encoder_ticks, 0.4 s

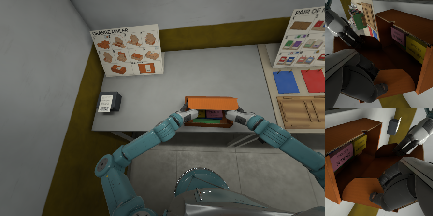R joints 37 35 -46 127 20 -56 -42, 516 -86 977, 86 -9 -50, 8 100 -4, 0, tips 16 40 123, 21 55 124, 4 55 123. L joints 43 46 -50 125 29 -45 -42, 524 114 977, 87 3 -49, -1 100 4, 0, tips 17 -42 122, 20 -57 124, 5 -54 123. Torso joints 306. Base. Camera 228 130 1648, 37 16 -91, 5 -99 -15
2472,2445,1528,3488,2280,1407,1567,0,16,40,123,21,55,124,4,55,123,2536,2569,1475,3470,2382,1532,1565,0,17,-42,122,20,-57,124,5,-54,123,306,0,0,2048

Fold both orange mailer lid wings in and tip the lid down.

2314,2463,1513,3488,2026,1601,1556,0,17,54,117,20,47,120,4,56,123,2352,2573,1501,3476,2106,1698,1569,0,17,-56,116,20,-48,120,5,-55,123,306,0,0,2048
